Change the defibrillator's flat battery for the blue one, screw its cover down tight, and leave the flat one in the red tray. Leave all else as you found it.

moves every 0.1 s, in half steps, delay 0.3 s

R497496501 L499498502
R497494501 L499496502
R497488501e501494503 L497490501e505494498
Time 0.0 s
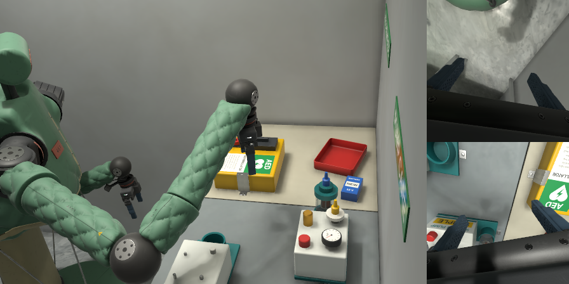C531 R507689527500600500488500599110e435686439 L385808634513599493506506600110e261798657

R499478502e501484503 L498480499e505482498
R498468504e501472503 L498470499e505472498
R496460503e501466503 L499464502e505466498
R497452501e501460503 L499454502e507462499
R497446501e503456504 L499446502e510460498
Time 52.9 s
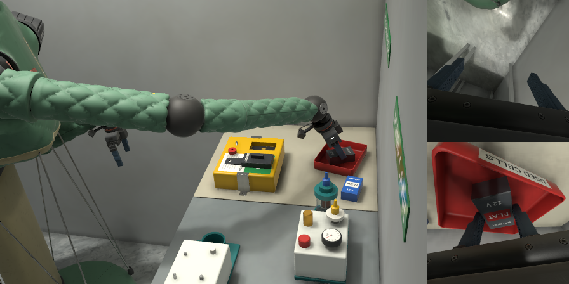C531 R590733591544590504491500600060e464643526 L385741634513599493506506600110e261731657

R496478500
R496462498
R496444489500502500500
R495436478500508500500
R492450447500520500500
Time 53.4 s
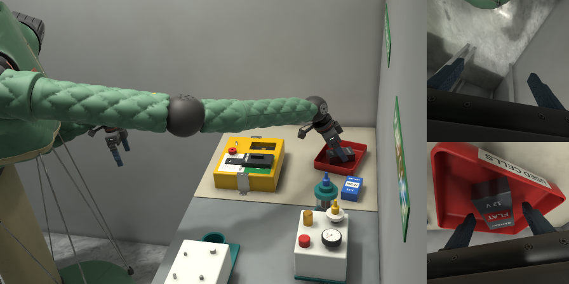C531 R590731592544590504491500600080e464641524 L385741634513599493506506600110e261731657

R488476419500530500500
R485494400498534499500
R485500402499534497500
R484504399499536497500
R485502400500536496500
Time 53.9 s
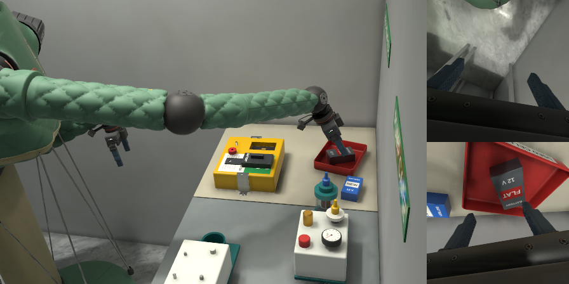C531 R589721579544590496507500600080e465634510 L385741634513599493506506600110e261731657

R485500406498534495500
R488500419498530495500
R491498440499522497500
R493498463499514497500
R495496487
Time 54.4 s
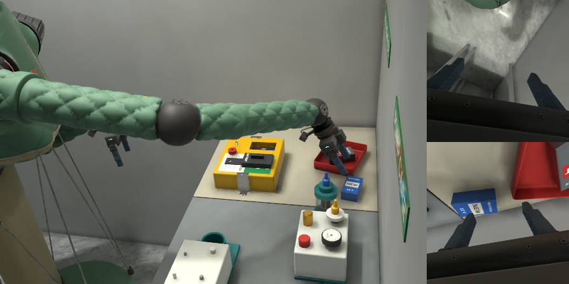C531 R586723554544588482537500593080e462632495 L385741634513599493506506600110e261731657

R497496496
hold
hold
hold
hold
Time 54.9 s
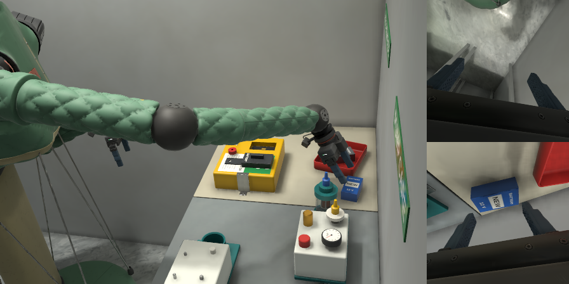C531 R585723547544587478545500589080e461632493 L385741634513599493506506600110e261731657

R496494503
hold
hold
hold
R497496501500500500530
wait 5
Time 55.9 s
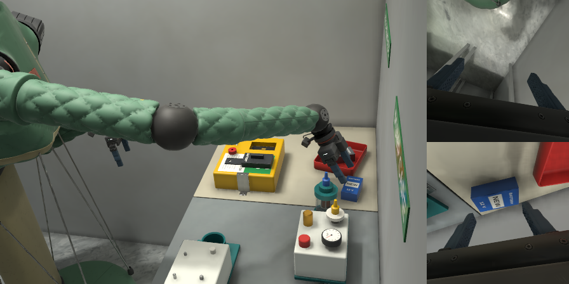C531 R585723547544587478545500589093e461632493 L385741634513599493506506600110e261731657

R497502501
R501512498
R506526496
R512538493
R514542493
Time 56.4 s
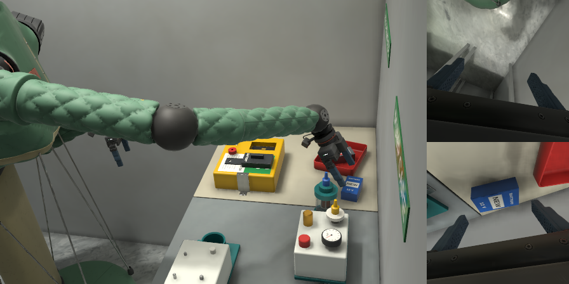C531 R585724546544587478545500589110e461632493 L385741634513599493506506600110e261731657

R512532493
R506516496500500500500
hold
hold
hold
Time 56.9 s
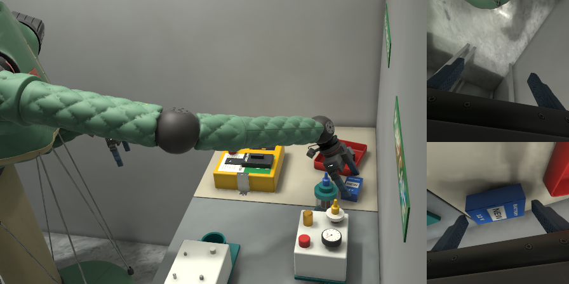C531 R589734545543587478545500589110e462639499 L385741634513599493506506600110e261731657

hold
R499496502500500500460
R497496501500500500460
R497496501500500500460
R497496501500500500460
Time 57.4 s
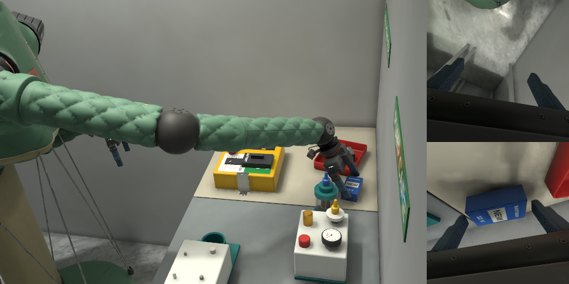C531 R589734544543587478545500589110e462639499 L385741634513599493506506600110e261731657

R497496501500500500460
R497496501500500500490
R497488501500500500490
R497472501500500500490
R496446503500502500500
R490416506500504500500
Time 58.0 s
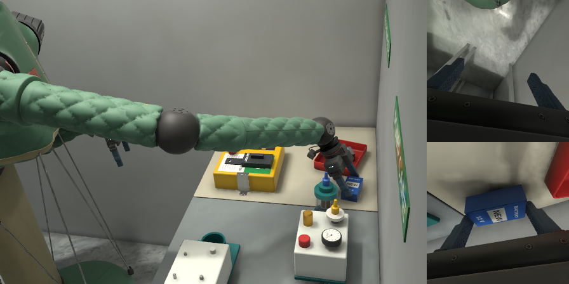C531 R589734544543588478545500589089e462639499 L385741634513599493506506600110e261731657

R478398518502510501500
R460398532505520504500
R443418550506532505500
R427444565508542506500
R416468575507550508500
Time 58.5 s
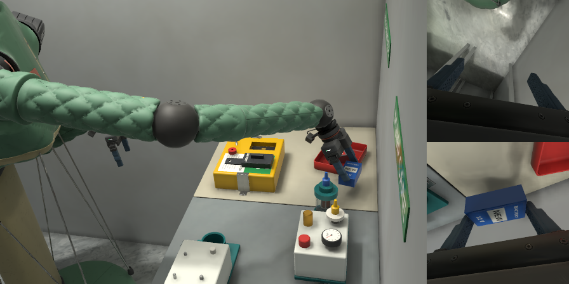C531 R585715547540589476552499585089e462628493 L385741634513599493506506600110e261731657

R410486577506552507500
R409492579504554506500
R407494580502554505500
R408494578500554504500
R407494580498554504500
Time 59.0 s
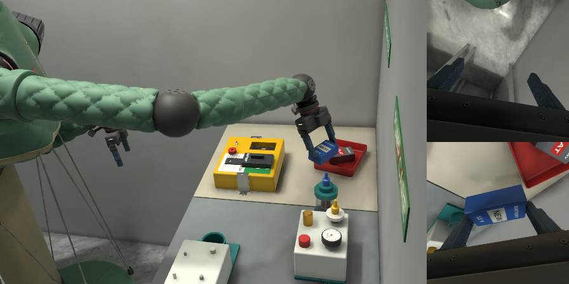C531 R564707565523592468583499556089e464624497 L385741634513599493506506600110e261731657

R408496578496554503500
R409496579495554502500
R408496578490554502500
R407494580488554501500
R416504571489548499500e507508570
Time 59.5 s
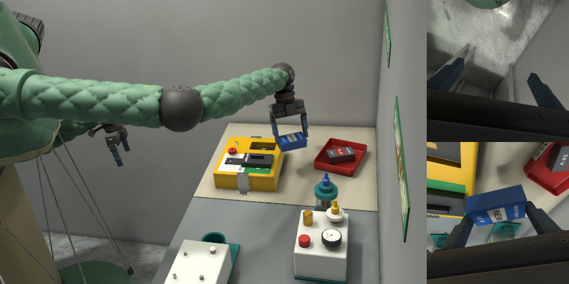C531 R541707584504592460599501512089e465628508 L385741634513599493506506600110e261731657

R431522558489540499500e504502566
R453532539492526498500e501508554
R478534518496512500500e499520539
R491526505500504500500
hold
